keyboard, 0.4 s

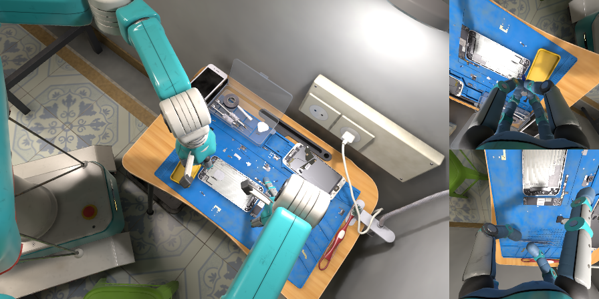R 142 704 105, 0 100 0, 99 0 16, 16, tips 0 -15 111, 93 0 111, 0 14 111, -95 0 110. L -21 692 245, 10 99 -2, -80 7 -60, 3, tips 0 8 123, 8 0 123, 0 -8 123, -9 0 123. Base. Camera 785, 4 93 36, 100 -5 0

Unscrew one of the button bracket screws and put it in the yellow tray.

L> a2 s2 k5 q50 j1 x3
